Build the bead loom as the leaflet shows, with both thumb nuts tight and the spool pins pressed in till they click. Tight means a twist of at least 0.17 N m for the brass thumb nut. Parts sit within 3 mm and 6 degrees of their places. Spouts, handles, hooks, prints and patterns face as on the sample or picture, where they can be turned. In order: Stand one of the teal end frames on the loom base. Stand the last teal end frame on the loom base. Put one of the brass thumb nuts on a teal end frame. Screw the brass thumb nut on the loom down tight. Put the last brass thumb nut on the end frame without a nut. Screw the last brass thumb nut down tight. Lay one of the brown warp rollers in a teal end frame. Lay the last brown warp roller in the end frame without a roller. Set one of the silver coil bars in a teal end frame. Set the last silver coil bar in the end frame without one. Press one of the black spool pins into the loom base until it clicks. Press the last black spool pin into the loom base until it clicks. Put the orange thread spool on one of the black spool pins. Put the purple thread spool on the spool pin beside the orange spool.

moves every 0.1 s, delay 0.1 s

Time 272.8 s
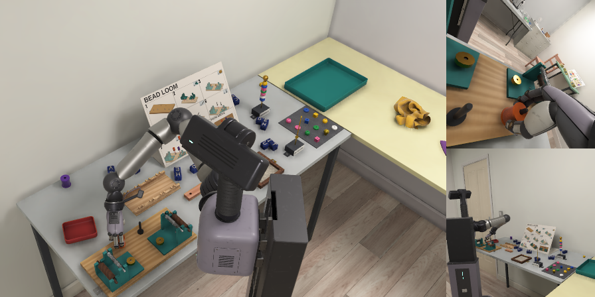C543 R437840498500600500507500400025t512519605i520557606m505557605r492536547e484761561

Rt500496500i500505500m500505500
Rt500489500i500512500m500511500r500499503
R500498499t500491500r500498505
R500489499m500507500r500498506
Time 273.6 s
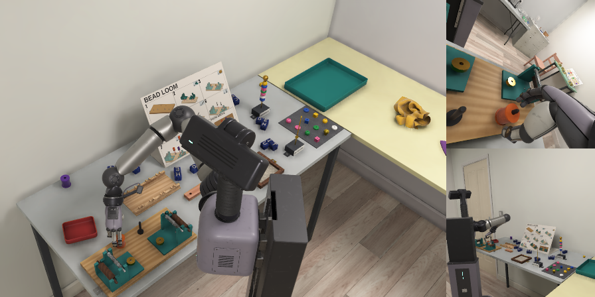C543 R436833499500600500504500400049t512509605i520570606m505570605r492534555e486760562

R464485544500531500500e516504507
R458494552500536500500
R455498555500537500500
R454499557500538500500
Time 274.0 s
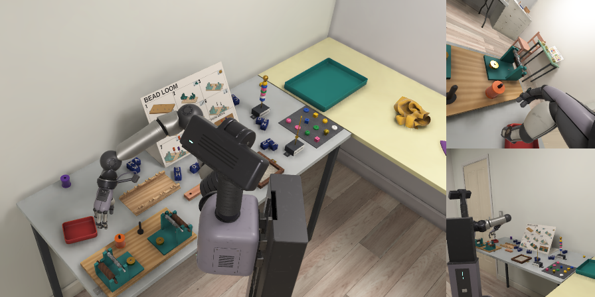C543 R424828512500600500470500405049t512508605i520570606m505570605r492533555e491760565

R454499556501538500500
R454500556501538500500
R454500556501538500500
R454500556501538501500
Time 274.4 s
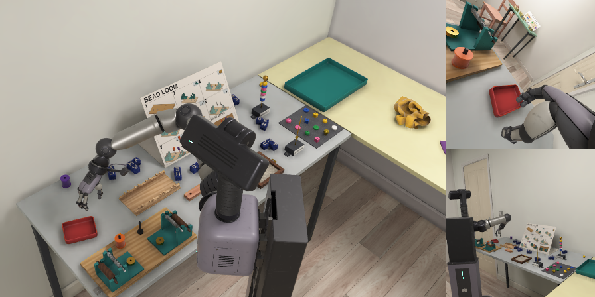C543 R410828528501600500437500422049t512508605i520570606m505570605r492533555e490759564

R454499556501538501500
R454499556501538501500
R454500556501538500500
R455505555500538500500
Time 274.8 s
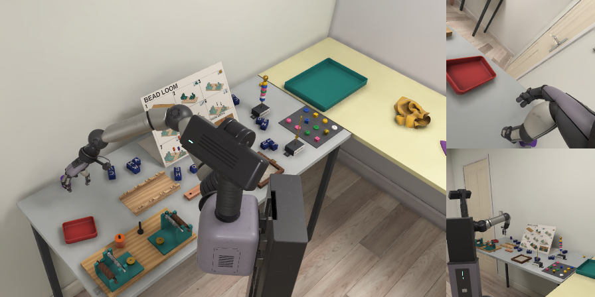C543 R393828549501600500408500460049t512508605i520570606m505570605r492533555e483757560

R457510552501538500500
R465516541501532501500
R474518529501525501500
R485514516501516501500
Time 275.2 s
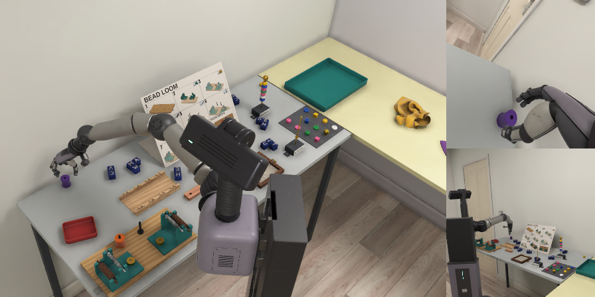C543 R379832564501600499400501499049t512508605i520570606m505570605r492533555e471760552

hold
hold
R500500499
hold
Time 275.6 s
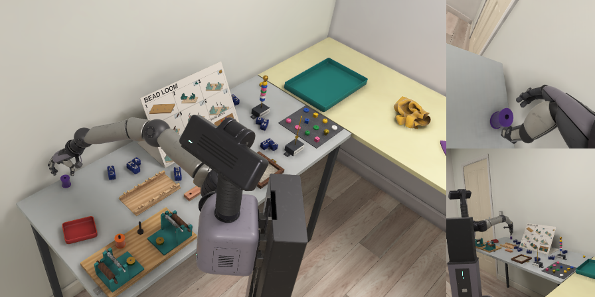C543 R376835567500600500400500510049t512508605i520570606m505570605r492533555e466764548

hold
R501505499t500501500m500499500
R502511499t501506500i500498500m500497500r500500499
R502519499t500503500i500497500r500501500
R501523499t500503500i500499500
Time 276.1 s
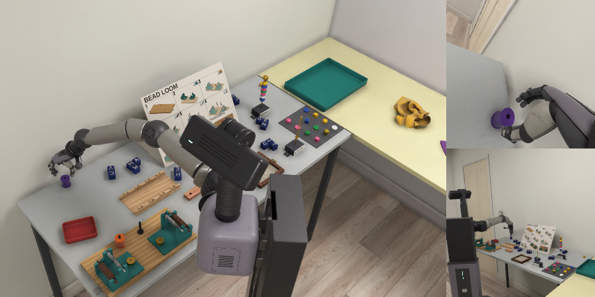C543 R376836567500600500400500510047t512510605i520570606m505569605r492533555e466765547

R501522499t500506499i500496499m500496499r500500499
R501517499t500501500i500499500m500499500r500499500
R501510499t500499500i500499500r500500501
Rr500500501
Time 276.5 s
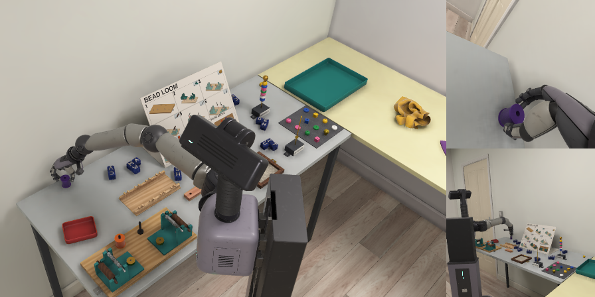C543 R376844567500600500400500510038t513515604i520567605m505565605r492534555e464769547

hold
hold
hold
Rt500505500i500495500m500495500
hold
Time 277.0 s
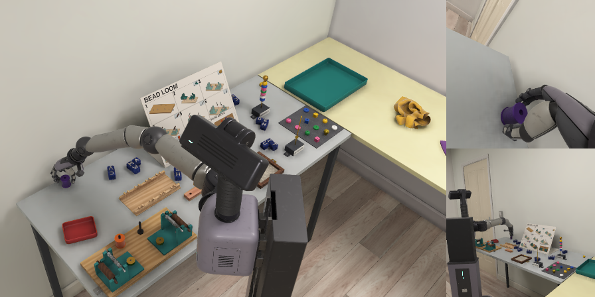C543 R376845567500600500400500510042t512512605i520567605m505566605r492534556e464771547

Rt500505500i500495500m500495500
Rt500504500i500494500m500495500
Rt500504500i500494500m500495500
Rt500504500i500494500m500495500
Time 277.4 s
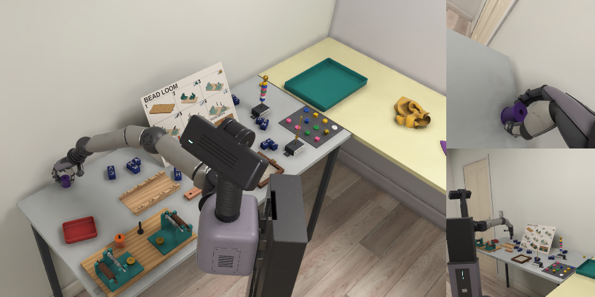C543 R376845567500600500400500510029t513518605i520560606m505559605r492534556e464771547

Rt500504500i500494500m500495500
Rt500501500i500498500m500499500
Rt500506499i499498499m500498499r500500499
R501498498t501511497i499496498m500497498r500500497
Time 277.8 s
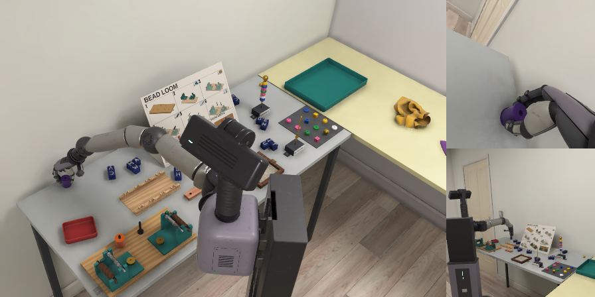C543 R376845567500600500400500510025t512519605i520556606m505556606r492534555e464770547

R505490495500496500500t501513497i499495498m500495498
R510480491500491500500
R521466484500483500500i499493498m500494498r500500498e528474523
R530455477500475500500r500500498
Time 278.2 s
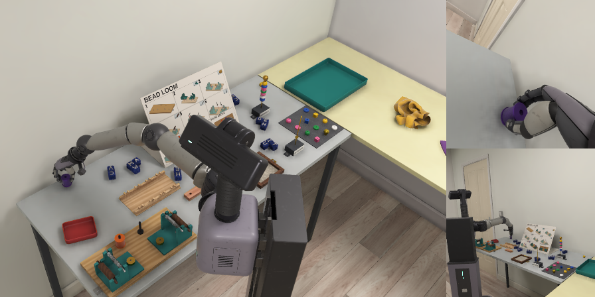C543 R378842566500600500400500504023t513521604i520556605m505557605r492534553e466768548

R537449471500469500500r500500498
R541447467500465500500
R545452463500464500500t501512497i499494499r500500498
R549459460500463500500
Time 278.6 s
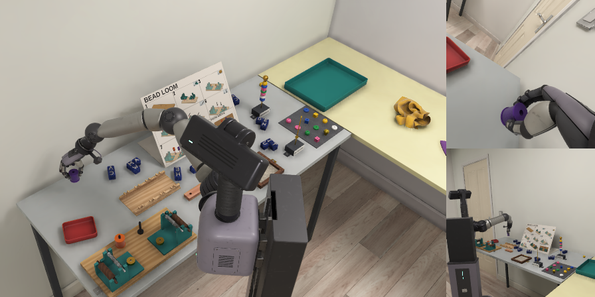C543 R388828559500600500403500476023t513521604i520556605m505556605r492534551e479759558

R553469457499462500500
R556478455499462500500r500501498
R558486454500463500500
R558493454500464499500
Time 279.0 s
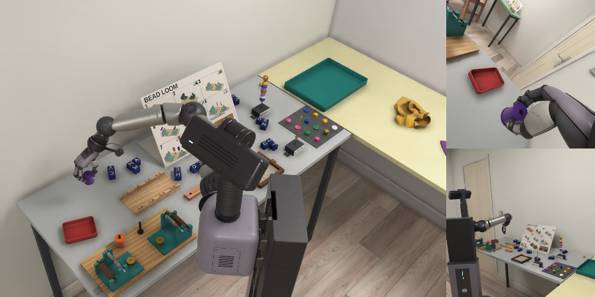C543 R407816545499600500424500435023t513521604i520556605m505556605r492534548e494757565

R559497453500465499500
R559499453500465499500r500501499
R559499453500465499500
R559500454500465499500
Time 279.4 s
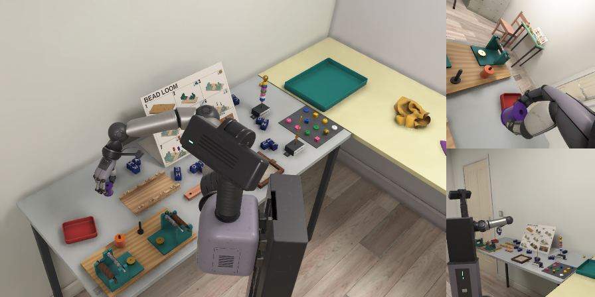C543 R426815531499600500455500411023t513521604i520556605m505556605r492535547e505764569

R559500454500465499500
R557501456499466499500
R548505463499471499500
R536510472499477499500
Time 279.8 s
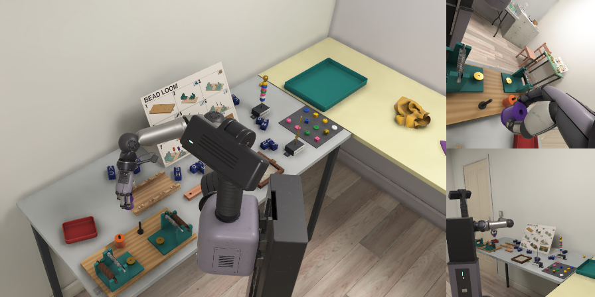C543 R445816517499600500491500400023t513521604i520556605m505556605r492536547e511771571

R521509483500486499500
R510506491
hold
hold
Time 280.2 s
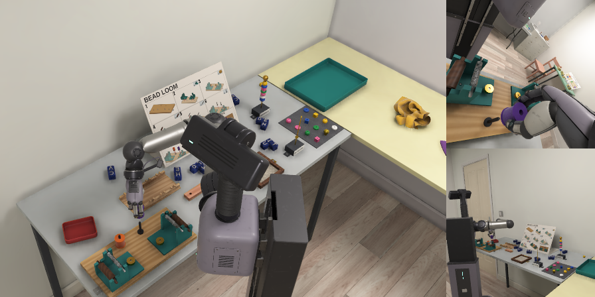C543 R453818512500600500507500400023t513521604i520556605m505556605r492536547e512773571

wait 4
R500500500
hold
hold
hold
R500508499
R500516498
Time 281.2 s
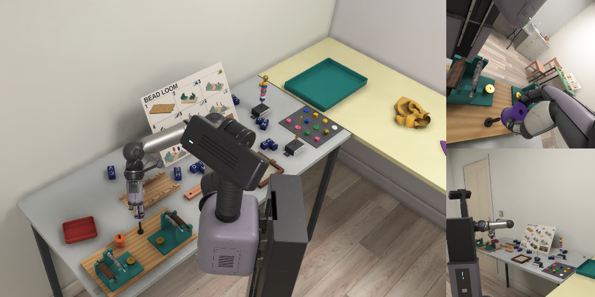C543 R453819512500600500507500400023t513521604i520556605m505556605r492536547e512773571

R500522498
R499523498
R499520499
R500515499
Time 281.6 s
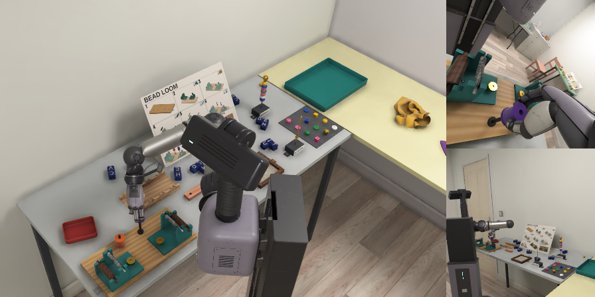C543 R453824512500600500507500400023t513521604i520556605m505556605r492536547e512773571

R500509499
hold
hold
hold
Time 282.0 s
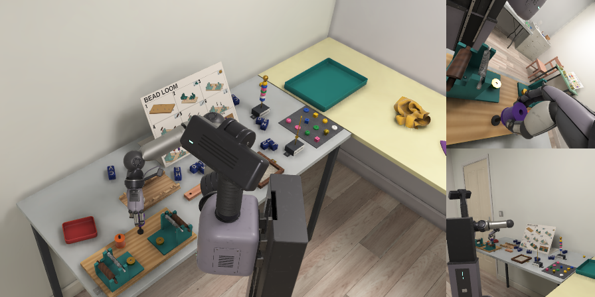C543 R453829512500600500508500400023t513521604i520556605m505556605r492536547e511772571

hold
R500508499
R500516499
R500524499
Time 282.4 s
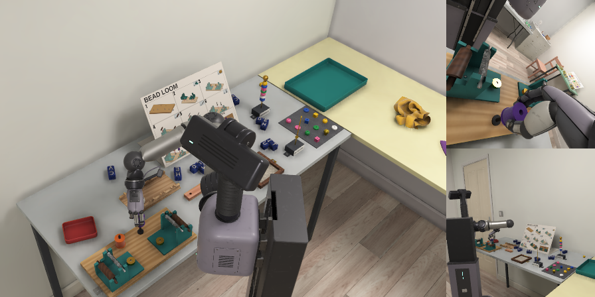C543 R453830512500600500507500400023t513521604i520556605m505556605r492536547e511772571

R500527499
R500524499
R500519499
R500511499
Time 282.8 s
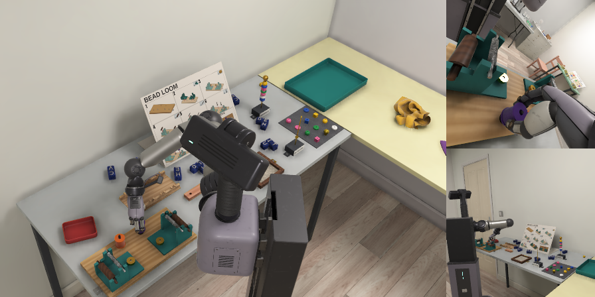C543 R453838512500600500507500400023t513521604i520556605m505556605r492536547e508770570

hold
hold
hold
Rt500509498i500495499m500496499
Rt500503500i500498500m500499500
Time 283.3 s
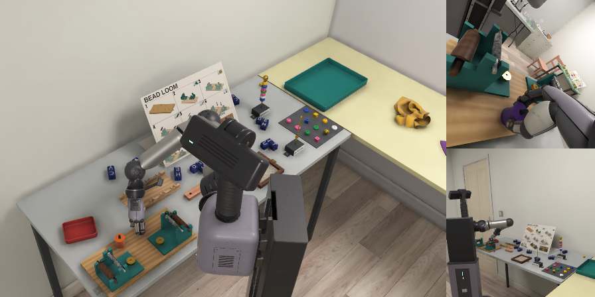C543 R453840512500600500507500400023t513521604i520556605m505556605r492536547e507769570

Rt500499500i500501500m500501500
Rt500498500i499502500m500502500
Rt500497500i500504500m500503500
Rt500496500i500505500m500504500
Rt500491500i500510500m500510500r500499504
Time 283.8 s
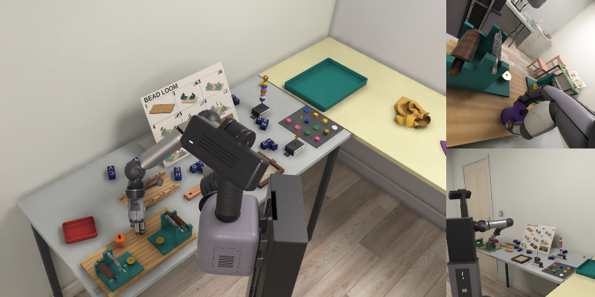C543 R453840512500600500507500400028t512518605i520558606m506559605r492536547e507769570

R500499499t500493500r500498505
R500492499r500498507
R500483500
R500470500r500500503
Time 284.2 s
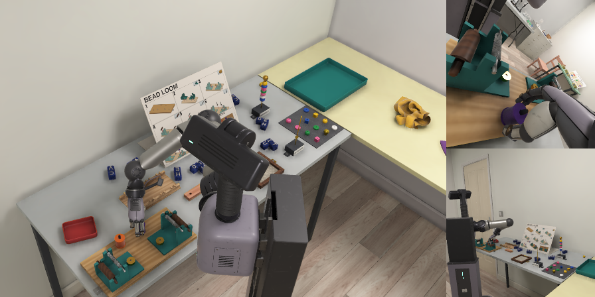C543 R453840512500600500507500400044t512511605i520568606m506568605r492534552e507769570

R500459499r500500502
R500452499
R500449499
R500455499
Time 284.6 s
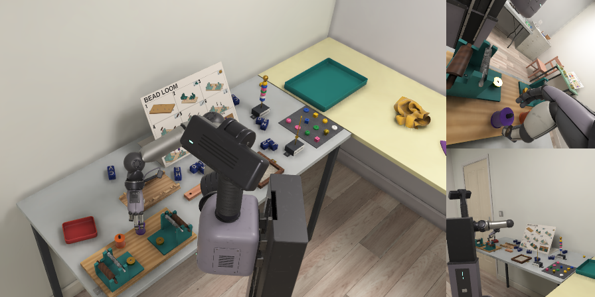C543 R452828512500600500507500400046t512510605i520568606m506568605r492534555e511772571

R500465499
R501479499
hold
R500496499
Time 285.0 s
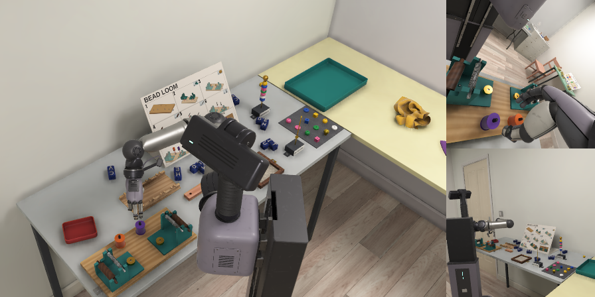C543 R453817512500600500507500400046t512510605i520568606m506568605r492534555e512772571

hold
hold
hold
hold
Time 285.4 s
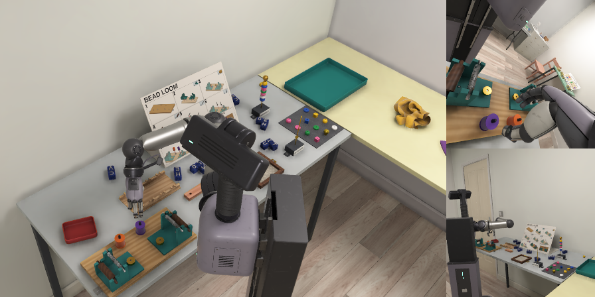C543 R453815512500600500507500400046t512510605i520568606m506568605r492534555e512772571

hold
hold
hold
hold
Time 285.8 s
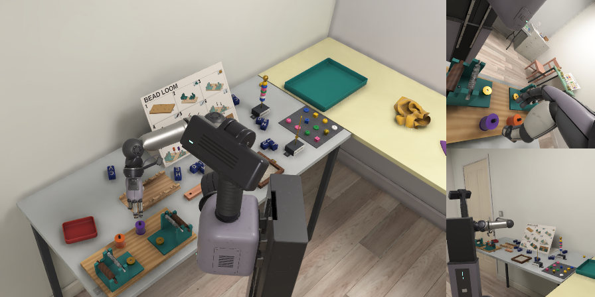C543 R453815512500600500507500400046t512510605i520568606m506568605r492534555e512772571

hold
hold
hold
hold
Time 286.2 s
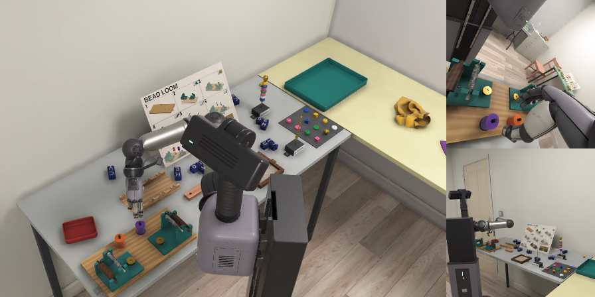C543 R453815512500600500507500400046t512510605i520568606m506568605r492534555e512772571

done
